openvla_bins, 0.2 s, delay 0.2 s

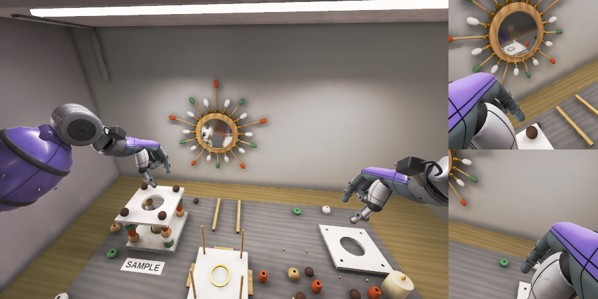R 281 127 397, -31 79 53, 28 -46 84, 29, tips 15 15 125, 15 76 126, 6 43 74, -10 40 66. L -177 73 495, 31 88 37, -28 46 -85, 31, tips 15 -16 124, 15 -80 125, 6 -44 74, -10 -40 66. Base. Head 24 29. Camera 536, 0 -88 -48

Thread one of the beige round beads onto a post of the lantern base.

128 128 128 128 128 128 65 128 130 128 127 130 128 128 127 128 128 128 128 128 128 129 128 128 127 68 128 127 128 128 128 128 128 128 128 128 128 128 128 128 128 128 128
